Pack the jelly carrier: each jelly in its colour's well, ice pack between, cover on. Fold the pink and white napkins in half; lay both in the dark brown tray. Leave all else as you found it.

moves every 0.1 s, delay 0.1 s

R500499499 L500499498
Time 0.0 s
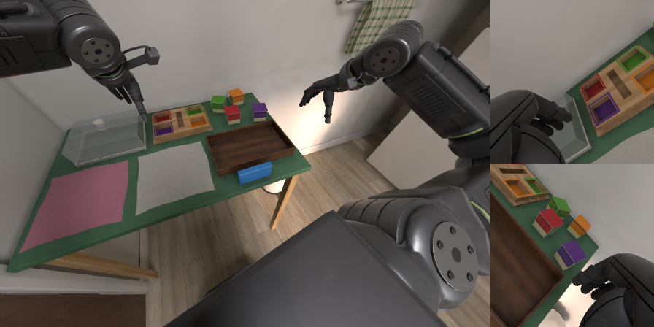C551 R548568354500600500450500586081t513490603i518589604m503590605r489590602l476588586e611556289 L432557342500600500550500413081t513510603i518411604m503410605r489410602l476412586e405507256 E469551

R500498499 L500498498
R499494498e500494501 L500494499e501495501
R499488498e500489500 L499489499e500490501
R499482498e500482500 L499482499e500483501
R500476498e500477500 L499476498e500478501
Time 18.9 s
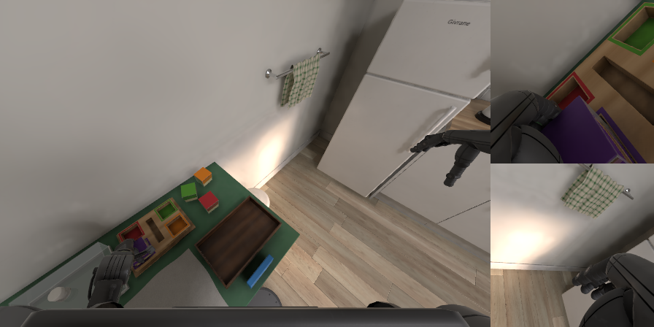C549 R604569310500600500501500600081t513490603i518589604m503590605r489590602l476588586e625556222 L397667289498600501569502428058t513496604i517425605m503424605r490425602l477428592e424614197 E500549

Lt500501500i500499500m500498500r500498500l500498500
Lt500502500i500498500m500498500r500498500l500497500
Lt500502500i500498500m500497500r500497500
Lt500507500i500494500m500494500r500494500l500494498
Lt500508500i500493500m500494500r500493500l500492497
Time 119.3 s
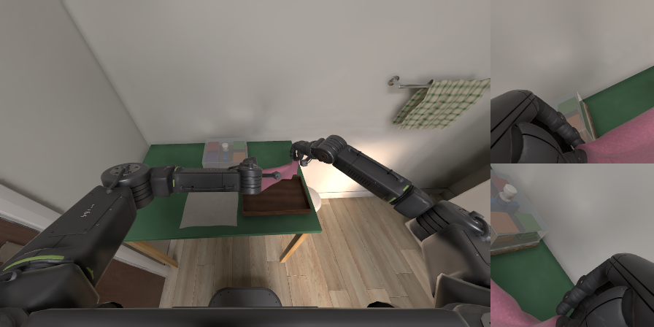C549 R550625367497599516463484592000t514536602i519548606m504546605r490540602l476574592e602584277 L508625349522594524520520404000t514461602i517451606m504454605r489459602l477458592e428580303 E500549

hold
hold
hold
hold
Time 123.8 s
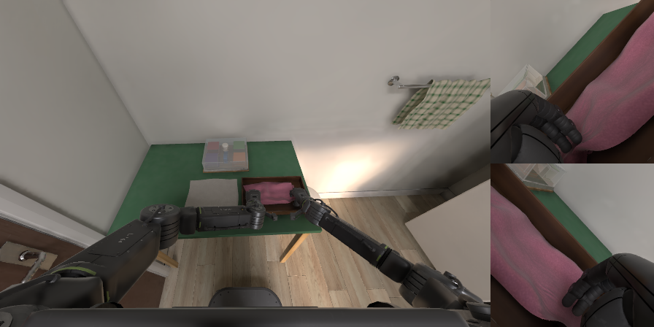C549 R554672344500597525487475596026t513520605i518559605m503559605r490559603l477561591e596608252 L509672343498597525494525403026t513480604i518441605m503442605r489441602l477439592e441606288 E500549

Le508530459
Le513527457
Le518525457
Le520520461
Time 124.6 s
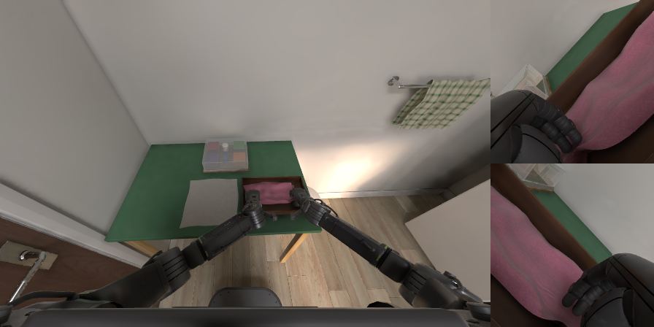C549 R554672345500597525487475596027t513520604i518559605m503559605r490559603l477561591e596608253 L509672343498597525494525403026t513480604i518441605m503442605r489441602l477439592e447621266 E500549

L500499499
hold
R499497499 L500496499
R496487499 L498485499
R489476500t500495500i500504500m500504500r500504500l500504500e506492506 L493473500t500505500i500496500m500495500r500496500l500495500
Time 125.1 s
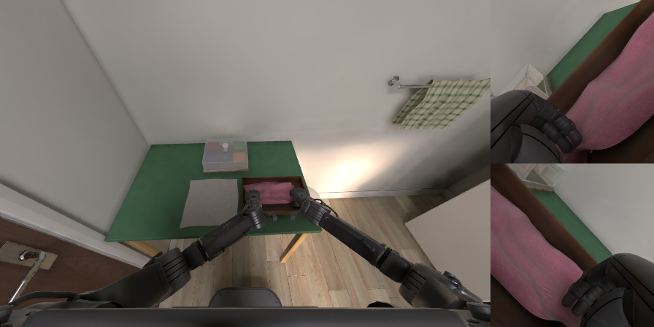C549 R554672345500597525487475596027t513520605i518559605m503559605r490559603l477561591e596608252 L509672343498597525494525403026t513480604i518441605m503442605r489441602l477439592e447621265 E500549

R473468501499500500500t500491500i500509500m500509500r500510500l500507500 L478467501499500500500t500510500i500490500m500490500r500490500l500490500
R457467502498500500500t500487500i500514500m500514500r500512500l500514500 L462468502498501500500t500515500i500485500m500485500r500486500l501487500
R444475502497501500500t500487500i500514500m500514500r500514500l500514499 L446479504497501500500t500515500i500486500m500486500r500486500l501489499
R437483503497501499500 L437490504497501500500t500510500
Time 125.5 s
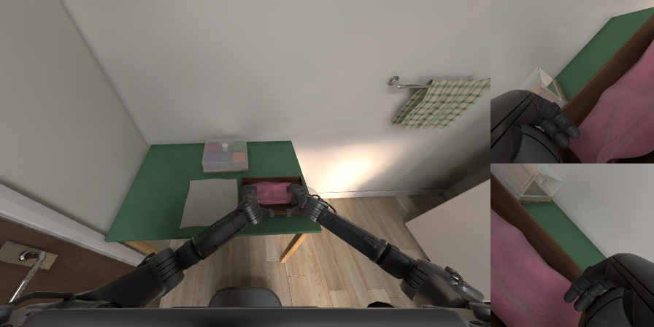C549 R548664345500597525487476596043t512511605i518567605m503567605r490567603l477569592e596607255 L503663344498597524494524403043t513488604i518432605m503433605r489432602l477430592e441621265 E500549

R433490503497501499500 L432498505496501500500l500496499
R432495503497500499500t500498500e453518524 L432501505496501500500
R432497503497500500500e450515524 L431502505496501501500
R432498503497500500500e447512524 L431503505497501501500
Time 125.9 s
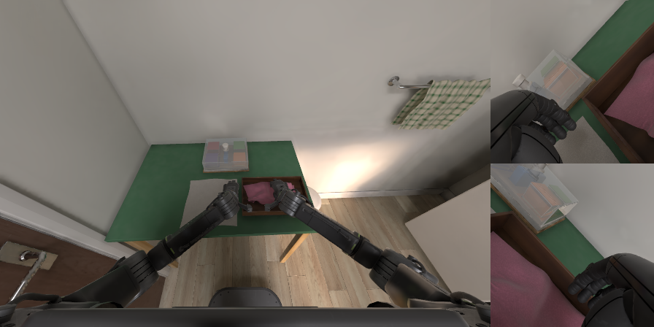C549 R528660346501598521488479597061t512503605i518576605m503576605r490576603l477578591e584613262 L483661345499598520492520402062t513498604i518423605m503424605r489423602l477422591e425619263 E500549

R432499503497501500500e444509522 L431503505497501501500
R432499503497501499500 L431503505496500500500
R434500503497501499500 L432502505496500500500
R437501503497500500500 L435502505496500500500
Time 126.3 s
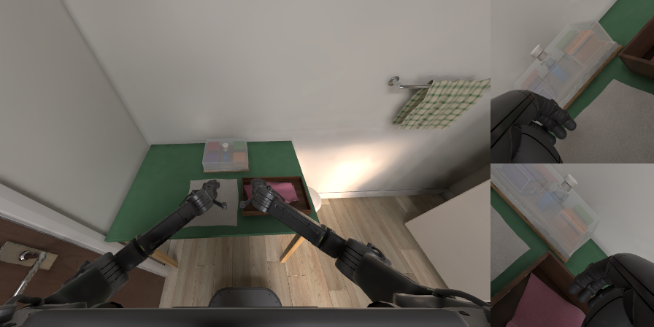C549 R506660348502598517489483598062t512502605i518576605m503576605r490576603l477578591e567616269 L461663347498599516491516402062t513498604i518423605m503423605r489423602l477422591e410614261 E500549

R444503502497500500500 L442502504497501501500e466477499
R453506501497501500500 L450501504
R466509501497501500500 L461501503498500500500
R478509500 L472500501498500500500
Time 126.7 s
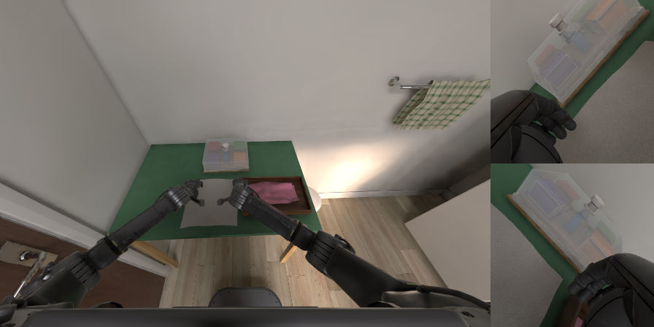C549 R487661349502599513490487599062t512502605i518576605m503576605r490576603l477578591e550616274 L442663349498599513490512401062t513498604i518423605m503423605r489423602l477422591e398607260 E500549

R489507499498500500500 L484500500
hold
hold
hold
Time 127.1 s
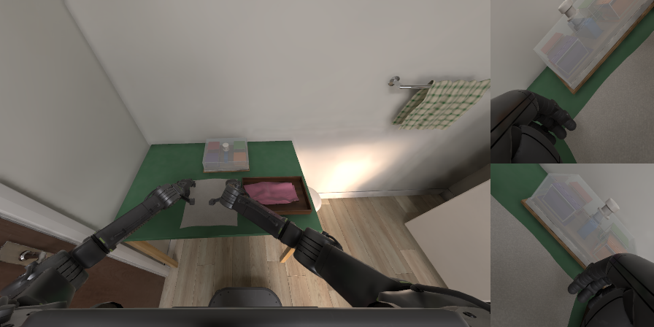C549 R482664349503599511490489599062t512502605i518576605m503576605r490576603l477578591e543615275 L435664350498599511490511401062t513498604i518423605m503423605r489423602l477422591e395604259 E500549

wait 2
R501499500
R503500500 L502499499
L503499500
hold
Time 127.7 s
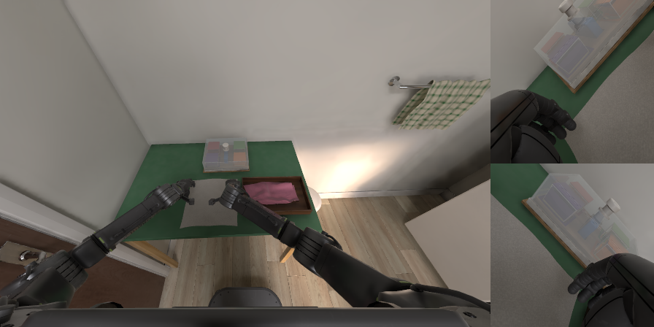C549 R481664349503599511490490599062t512502605i518576605m503576605r490576603l477578591e543615275 L434664350498599511490511401062t513498604i518423605m503423605r489423602l477422591e395604259 E500549

hold
L501499499
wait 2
R500504501497500500500 L500504499497500501500
R499510501494500500500 L499510499494500501500
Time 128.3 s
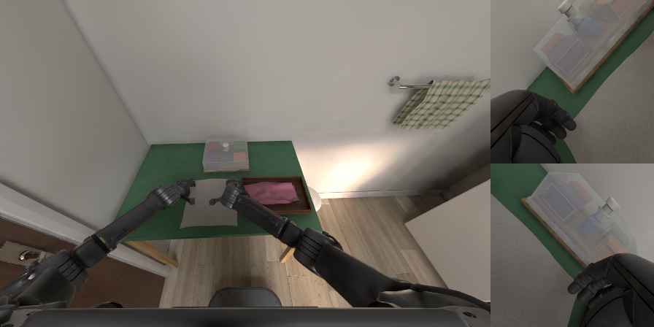C549 R482664350503599511490490599062t512502605i518576605m503576605r490576603l477578591e543615275 L435664350498599511490511401062t513498604i518423605m503423605r489423602l477422591e395604260 E500549

R499517502492499499500e492490512 L499518500492499501500
R499522502493499499500e492488515 L499523500492499501500
R500522501495500499500e494489514 L500522500
R501518500497500500500e495492510 L500519499497500501500
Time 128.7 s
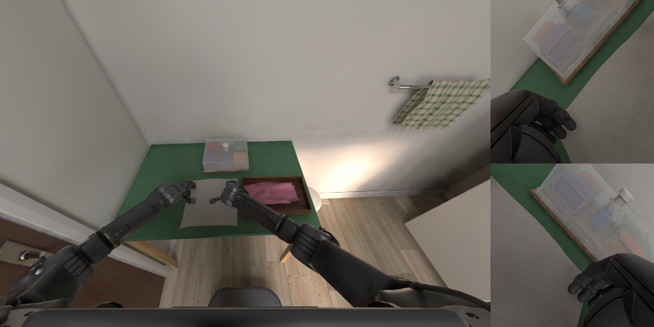C549 R481669350503600504489497599062t512502605i518576605m503576605r490576603l477578591e541613278 L434669350497600504491503400062t513498604i518423605m503423605r489423602l477422591e397604262 E500549

R501511499
L501505498
hold
L501500499
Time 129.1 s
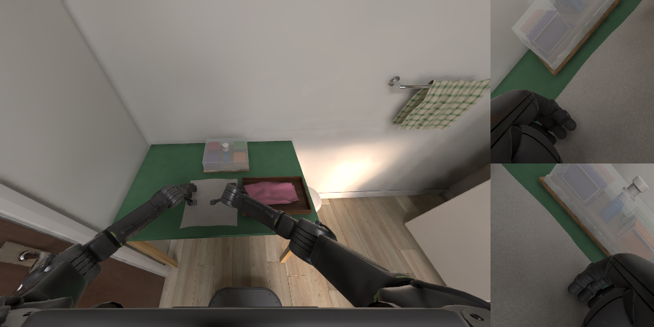C549 R481674350504600501489499599062t512502605i518576605m503576605r490576603l477578591e540611280 L434674350496600501491501400062t513498604i518423605m503423605r489423602l477422591e399605263 E500549

hold
hold
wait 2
R502500499 L501501499
R502501499 L500502499
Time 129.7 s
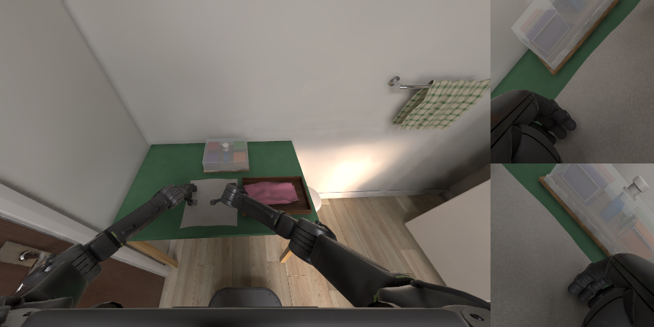C549 R481674350503600501489499599062t512502605i518576605m503576605r490576603l477578591e540611280 L434674350496600501491500400062t513498604i518423605m503423605r489423602l477422591e399606263 E500549

R501502499 L500504499
R501503499 L501504499
R501503499 L501504499
R501504499 L501505499
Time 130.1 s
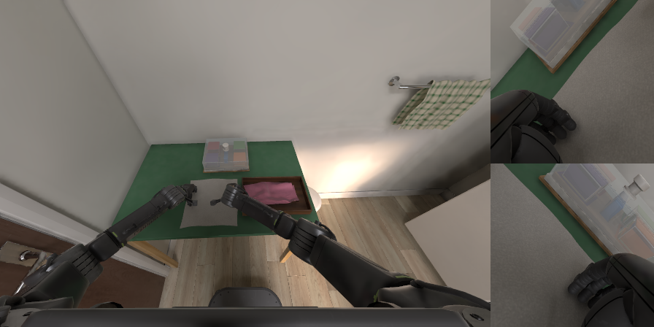C549 R481675350503600501489499599062t512502605i518576605m503577605r490576603l477578591e540611280 L434675350496600501491501400062t513498604i518423605m503424605r489423602l477422591e399606263 E500549

hold
R501503500 L501504499m501500501
hold
hold
R501503499t501500499 Lt500499501i500500501
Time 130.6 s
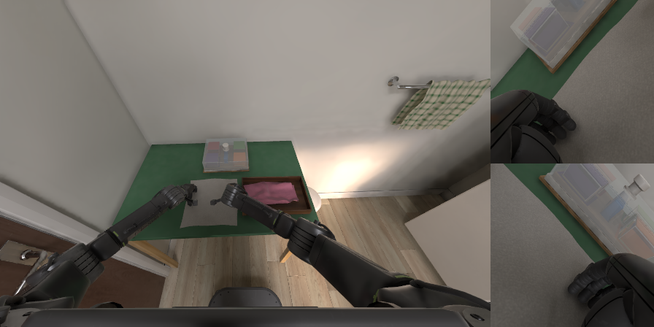C549 R481675351503600501489499599062t512502605i518576605m503576605r490576603l477578591e539611281 L434675351496600501491501400062t512499604i518423605m503424605r489423602l477422591e400606265 E500549

hold
Rt501500500 Lm502499501
hold
R501502499500500500500t501507500i500494500m501495500r500496499l500496501 Lt500496500i500502499m501505500r500505500l500505501
R501503499501500500500t501506500 L501503498
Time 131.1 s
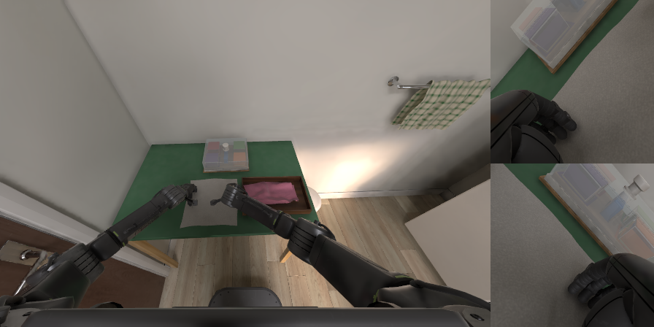C549 R481675351503600501489499599062t512502604i518576605m503576605r490576603l477578591e539611281 L434675351496600501491501400062t512498605i518423606m503424605r489423602l477422591e400606265 E500549

Ri500494500m500495500r500496500l500496501e503498503 L501503498501500500500i500503500r500505500
Rt501503500i500494500m500495500r500495500l500494500 Li500506500r500505500l500505500
R502503500501500500500i500494500m500495500r500495500e503496506 Lt501495500m501500500r500505500l500505500
Ri500494500m500495500r500495500l500496500e503496505 Lt501495500m500498500r500505500l500505500
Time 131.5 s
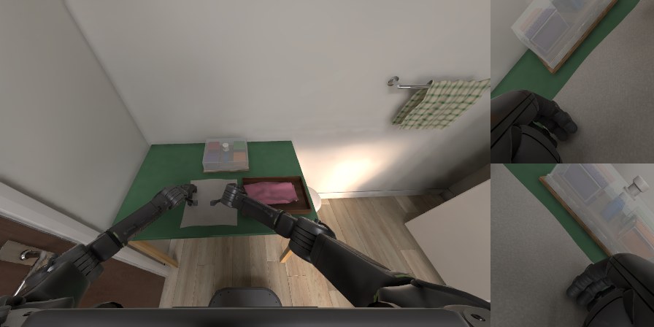C549 R481675351503600502489498599056t512502604i518571605m503571605r490570602l477571592e540610282 L434675350496600502491501400057t511498604i517428605m504427605r489430602l477430592e400606264 E500549

Ri500494500m500495500r500495500l500495500 Li500505500r500505500l500504500
Rm500495500r500495500l500495500e502496505 Lt501494500i500505500r500505500l500505500
R501503499i500495500m500495500r500495500 L500503500r500505500l500505500
Rm500495500r500495500l500495500 Lt501493500i500505500r500505500l500505500
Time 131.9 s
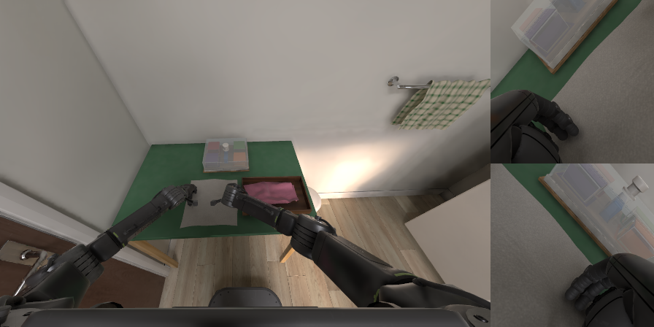C549 R481675351503600502489498599052t512502604i518568605m504565605r490564602l477565592e541609284 L434675350496600502491501400057t512497604i517431605m504425605r489436602l477436592e400606264 E500549

Ri499495500m500496500r500495500l500495500 Lt501498500r500505500l500505500
Rm500496500r500495500l500495500 Li500505500r500505500l500505500
Rm500496500r500495500l500495500 Lr500505500l500505500
Ri500495500m500496500r500495500l500495500 Lr500505500l500505500
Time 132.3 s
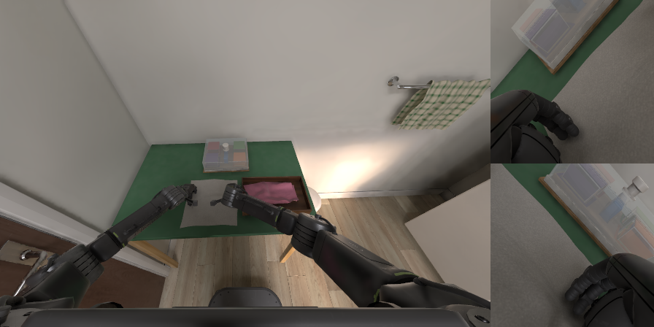C549 R481675351503600502489498599049t512502604i518567605m504560605r490558602l477559592e541609284 L434675350496600502491502400057t512498604i518432605m504425605r489442602l477442592e400606264 E500549

Ri500499500m500496500r500495500l500495500 Li500505500r500505500l500505500
Rm500496500r500495500l500495500 Lt501493501i500502500m500501500r500489500l500488500
Rm500496500r500495500l500495500 Lt501484500i500507499m500504500r500488500l500487500
Rm500496500r500495500l500495500 Lt502475498i500511498m500506499
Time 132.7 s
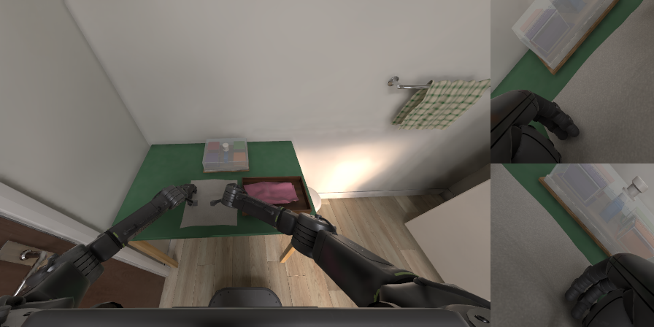C549 R481675351503600502489498599047t512502604i518568605m504555605r490552602l477553592e541609284 L434675350496600502491502400056t512498604i518432605m504425605r489441602l476440592e400606264 E500549

Ri500499500m500496500r500495500l500495500 Lt502473497i500512498m500506499
Ri500499500m500495500r500495500l500495500 Lt502472496i500509499m500506499r500502500l500501500
Rm500495500r500495500l500495500 Lt503475495i500508499m500508499r500506500l500506500
Rm500497500r500495500l500495500 Lt502481496i500508499m500508500r500508500l500508500
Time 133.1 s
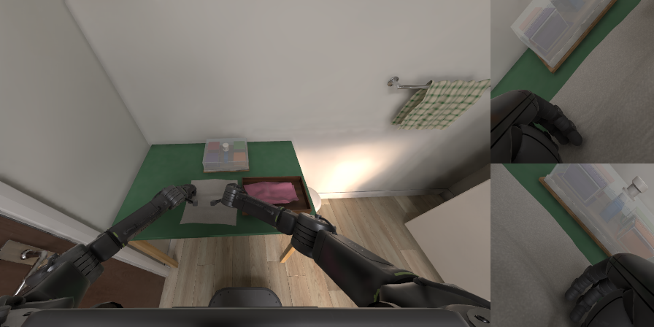C549 R481675351503600502489498599044t512503604i518567605m504552605r490546602l477547592e541609284 L434675350496600501491501400028t512479603i518445604m504432604r489435602l477433592e400606264 E500549

Rt501512500i500496499m500498499r500508500l500509500 Lt502487497i500508499m500508500r500508500l500508500
Rt501522499i500492499m500496498 Lt501493498i500507499m500508500r500507500l500507500
Rt502529496i500488498m500494497 Lt501494498i500507498m500508499r500506500l500505500
Rt502529496r500502500l501503500 L500502498500500500500t500493498i499508498m500508499r500505500l500505500
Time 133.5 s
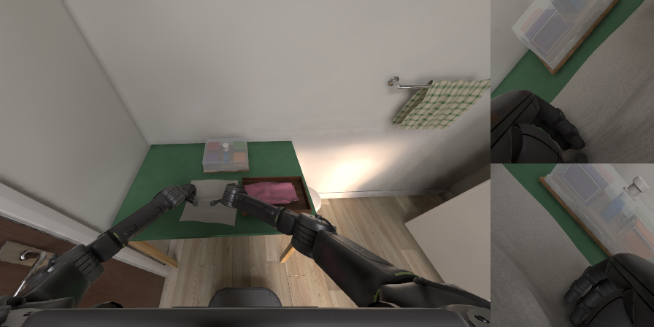C549 R481675350503600502489498599037t512506604i518562605m503548604r490552602l476553592e541609284 L434675350496600502491502400007t514465600i518450604m503440604r489445602l477443592e400606264 E500549

Rt503527495i499491499m500493499r500496500l500496500 Lt500493498i499509498m500505499r500504500l500504500
Rt502519496i499492499m500493500r500494500l500493500 Lt500493498r500503500
Rt502512497i500492499m500493500r500493500l500493500 Lt501491497i500510498m500503500r500503500l500503500
Rt501507498i500492498m501493499r500493500l501493500 Li500510497m500503500r500503500l500503500
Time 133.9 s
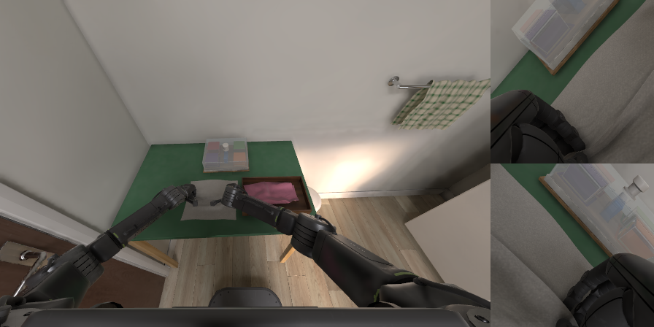C549 R481675351503600502489498599001t514533601i517552603m503541603r490549602l476550592e541609284 L434675350497600503491502400003t514465601i517452604m503446603r489450602l476448592e400606263 E500549

Rt500508497i500491498m501492498r500494500l501494500 Lt501489496m500503500r500503500
Rt500509497m501491498r500495500l500495500 Lt500488495i499511496m500503500r500503500l501503500
Ri500495499r500496500l500496500 Li499512496m500503500
R501503499500500500500t500511496r500496500l500497500 Lr500502500l500502500
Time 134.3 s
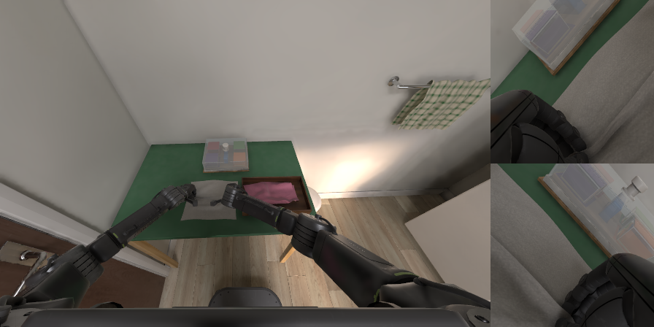C549 R481675351503600503489497599000t515533601i517545602m505539605r490542602l477543592e541609284 L434675350497600503491502400001t514465601i518452605m503449604r489453602l477451592e399606263 E500549

Rt500512496i500495499l500497500 Lt501487495i499513496r500502500l500502500
R500503498 Lm500502499l500502500
Rt500513495 Lt501486494i499514495m500502499r500502500l500502500
Rt500514495i499495498 Lm500503500l500502500
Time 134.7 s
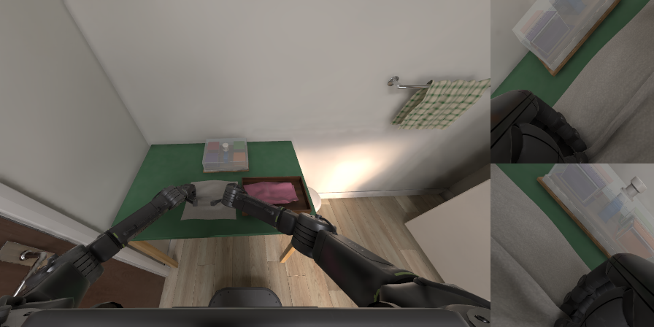C549 R481675351503600503489497599000t515533602i518544603m506539606r490538602l476540592e541609284 L434675350497600503491503400000t514465602i517452606m503451603r489455602l477454592e399606264 E500549

Ri499494498
R500502498 L498502498t501485494m500502500r500501500
R500493498 L499493498i500515494m500502499r500501500l500501500
R501482499501500500500t500514494 L499482498501500500500
R504465499506500501500i500493497 L503466499506500500500t501485493i499516494m500503499r500502500l500502500
R507451499512500502500e529499503 L507452499512500499500
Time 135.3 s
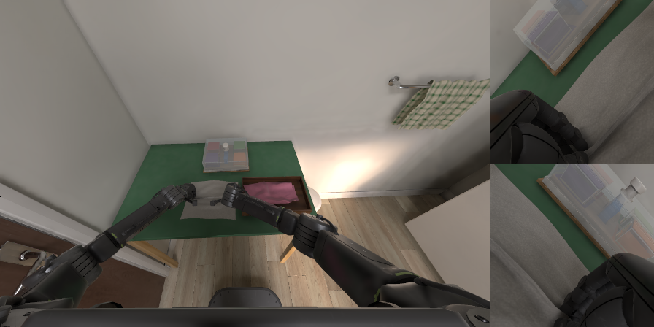C549 R481673350503600503489497599000t515533602i517544604m506539606r490538602l476540592e542609283 L434673350497600503491502400000t515464602i520453606m503453604r489457602l477455592e399606262 E500549

R511441498517500502500 L511440498517500499500
R514435499520500502500 L514435499519500498500i497510496
R518436501520500502500 L518435501520500498500t501508504i498499501m500499502r500503500l500503500
R515453501514500502500 L515453502515500499500t501506504i499502500m500502502
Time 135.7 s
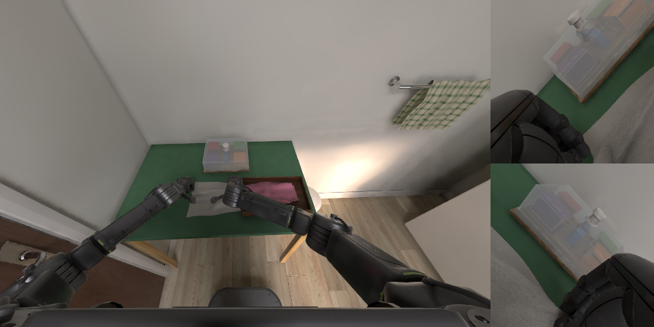C549 R484656351502598519489482598000t515533602i518544604m506539606r490538602l476540592e553609284 L437656350498598518491518402000t511459600i519458604m503454603r489459602l477457592e394604258 E500549

L510474501i500501500r500499500l500499500
R505490500 Lt502500502m500505500
Lt502497499i499504499m500501499
R501499499501500500500 Lt502497499m500501499
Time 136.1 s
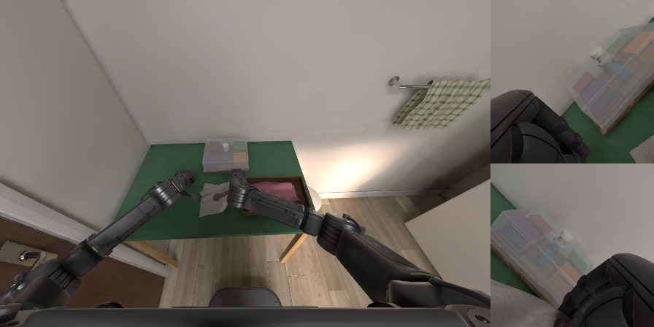C549 R487644352500595530489470595000t515533602i518544604m506539606r490538602l476540592e559608283 L440645351499595530491530405000t511464604i518457606m503456606r489459602l477458592e393604256 E500549

R501499499 Lt502496499m500501499
hold
R501499499 L501499499i500503499
hold
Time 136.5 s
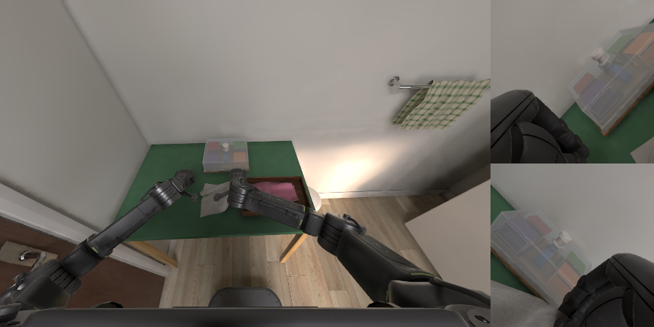C549 R487644352500595531489469595000t515533602i518544604m506539606r490538602l476540592e559608283 L440644351499595530491530405000t511464604i518458606m503456605r489458603l476457592e393604255 E500549

hold
Lt502497499
Li500502499
hold
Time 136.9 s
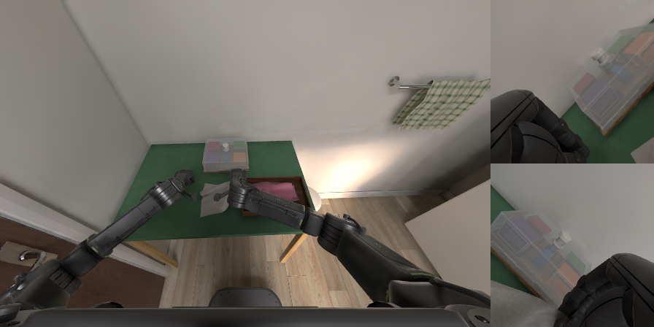C549 R487644352500595531489469595000t515533602i518544604m506539606r490538602l476540592e559608283 L440644351499595530491530405000t511463604i518458606m503456605r489458603l476457592e393604255 E500549

hold
Lt502497499
hold
Lt501497499
hold
hold
hold
hold
hold
hold
Li500499500
hold
Lt501497499
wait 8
Lt501497499i501500500
hold
hold
Li500499500
Lt501498499
hold
Lt501497499
L502500499t501499499i500498500m500499500r500498500l500498500
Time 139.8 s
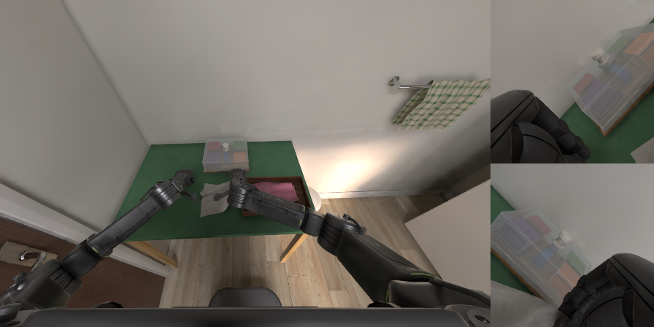C549 R487644352500595531489469595000t515533602i518544604m506539606r490538602l476540592e559608283 L440644351499595530491530405000t510465604i519459605m503457605r489458603l476457592e393604255 E500549

L504503499498500500500t501511502i502487503m500489502r500491501l498489502
L506506500497501500500t501525501i502471503m500476501r499476501l498478502
L508509501495501501500t501529500i501468501m501474500r499475500l500475500
L510511502494502501500i500477499r501482499
L512514502493502501500i498486497m500491499r501490499l501490498
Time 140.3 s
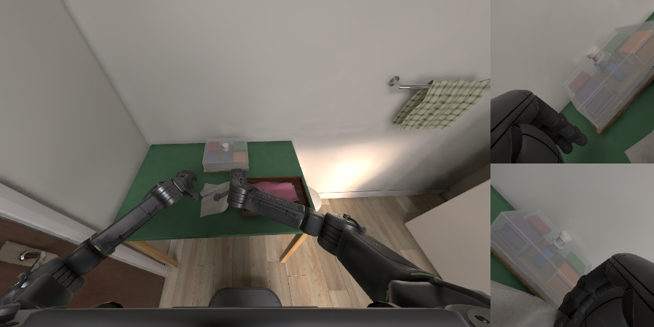C549 R487644352500595531489469595000t515533602i518544604m506539606r490538602l476540592e559608283 L442646351499596528491527404034t511484605i520438609m503437606r488439604l474437594e394605257 E500549

L513516502492502501500i498496498r501494499l502494498
L513516502492502501500t501501500l501496499
L512515502493502501500m500499500
L511514502493501501500
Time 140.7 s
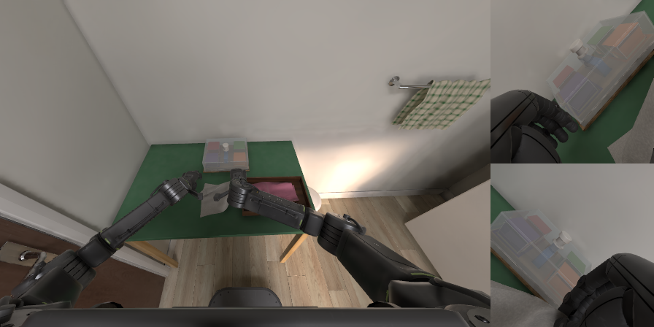C549 R487644352500595531489469595000t515533602i518544604m506539606r490538602l476540592e559608283 L445652352498598519488519403055t512495604i518427606m503428605r489428602l477426592e398606261 E500549

L511512501494501501500
L510511501494501500500
L508510501495501500500
L507508501496501500500
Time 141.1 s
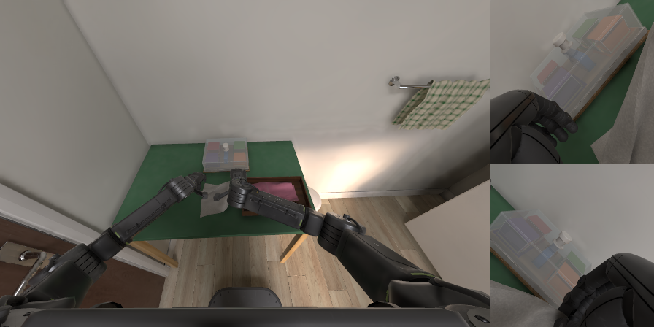C549 R487644352500595531489469595000t515533602i518544604m506539606r490538602l476540592e559608283 L448656353498599512487512402055t512495604i518427606m503427605r489427602l477425592e401607264 E500549

L506506501497501500500
L505505500497501500500
L504504499
hold
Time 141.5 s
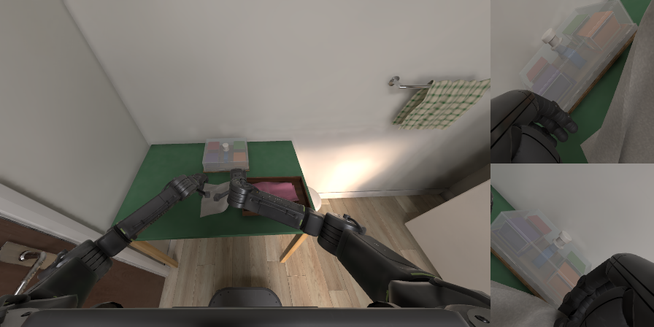C549 R487644352500595531489469595000t515533602i518544604m506539606r490538602l476540592e559608283 L450659353498600508486507401055t512495604i518427606m503427605r489427602l477425592e403607266 E500549

hold
hold
hold
L501509500
L502519500500500501500
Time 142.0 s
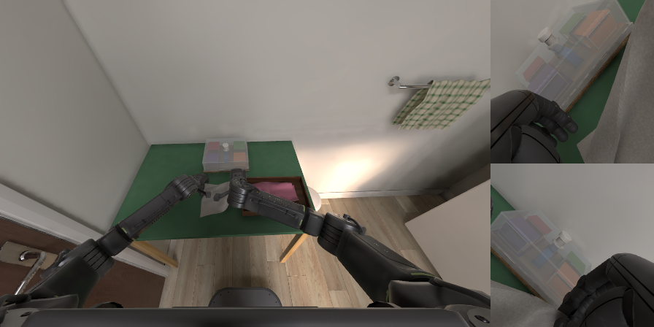C549 R487644352500595531489469595000t515533602i518544604m506539606r490538602l476540592e559608283 L451659353498600507485506401055t512495604i518427606m503427605r489427602l477425592e404607266 E500549

L503528500
L503531501
L503529500
L502523500
